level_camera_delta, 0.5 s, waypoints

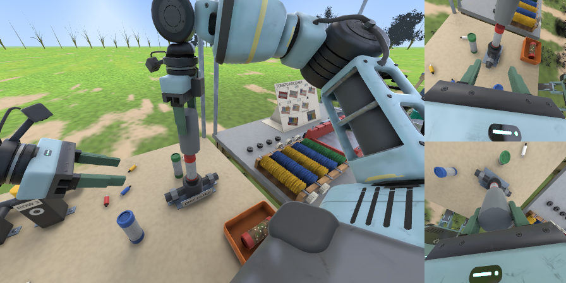R -64 169 334, 0 100 1, 26 -1 97, 57. L -216 231 225, 63 61 48, 60 0 -80, 60. Base. Camera 455, 0 56 83, 100 0 0

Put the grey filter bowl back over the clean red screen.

R496570500500489500490 L501500501500500500500 B500500500
